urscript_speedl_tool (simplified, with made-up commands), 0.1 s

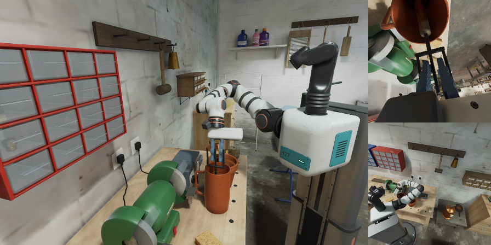R 101 351 652, -12 87 -49, 97 -1 -25, 18. Camera 612, -1 30 95, 100 4 0

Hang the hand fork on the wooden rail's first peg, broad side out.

speedl(in_tool([-0.004, -0.004, 0.017, 0.00, 0.00, 0.00]), a=5)
rq_move(208)
